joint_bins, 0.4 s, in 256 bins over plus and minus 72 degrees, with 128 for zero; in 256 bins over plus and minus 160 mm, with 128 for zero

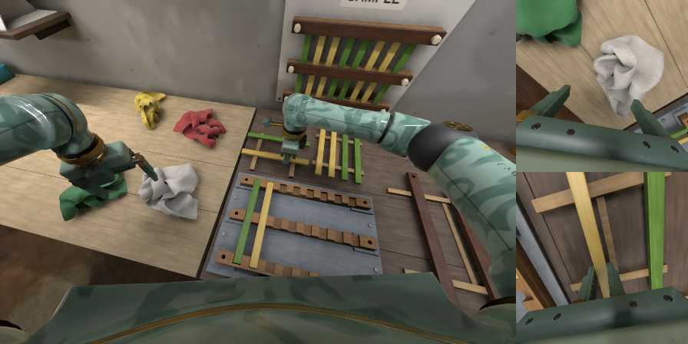R joints 78 25 -86 84 102 -100 14, 527 -119 23, 1 0 -100, 97 -26 1, 19. L joints 66 74 -62 129 118 -113 113, 376 323 128, 0 0 -100, 39 -92 0, 110. Torso joints 298. Base. Camera 152 -2 520, 54 -2 -84, -3 -100 0

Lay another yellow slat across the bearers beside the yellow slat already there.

137 133 129 146 141 117 124 0 128 128 128 128 128 128 128 255 128 128 128 128
